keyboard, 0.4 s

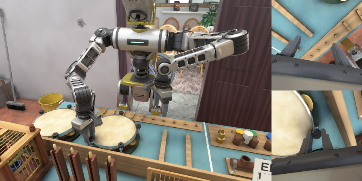R -192 520 528, 0 100 0, -51 0 -86, 23. L 116 456 652, 0 100 0, -28 0 96, 80. Base. Camera 1398, 0 48 88, 100 0 0

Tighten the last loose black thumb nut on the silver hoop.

R> d1 z13
